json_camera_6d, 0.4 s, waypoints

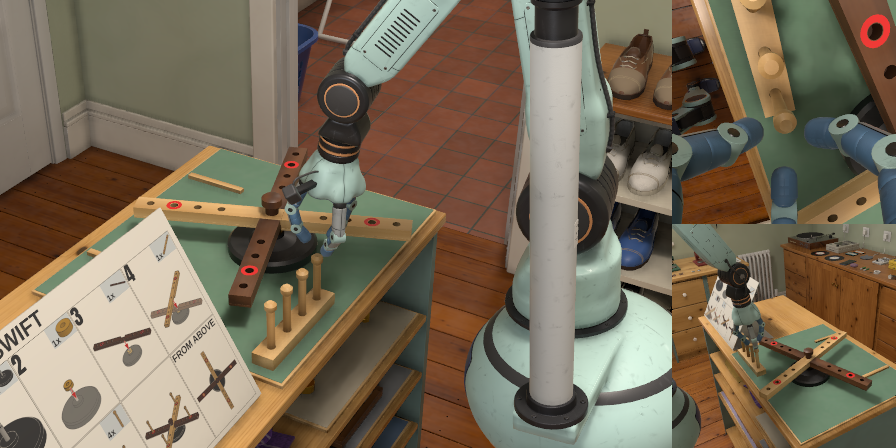R -21 20 1582, -16 80 58, -32 -59 74, 31, tips 0 -23 147, 20 12 147, -21 12 146. Base. Camera 1863, 2 -84 -54
{"arm": {"position": [-0.021, 0.020, 1.582], "rotation": [-0.934, 0.069, -0.349, -0.320, -0.593, 0.739], "gripper": 0.031, "thumb": [0.000, -0.023, 0.147], "index": [0.020, 0.012, 0.147], "middle": [-0.021, 0.012, 0.146]}, "base": [0.000, 0.000, 0.000]}

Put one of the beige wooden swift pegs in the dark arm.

{"arm": {"position": [-0.027, 0.059, 1.610], "rotation": [-0.935, 0.068, -0.349, -0.319, -0.593, 0.739], "gripper": 0.032, "thumb": [0.000, -0.024, 0.147], "index": [0.020, 0.012, 0.147], "middle": [-0.020, 0.012, 0.147]}, "base": [0.000, 0.000, 0.000]}
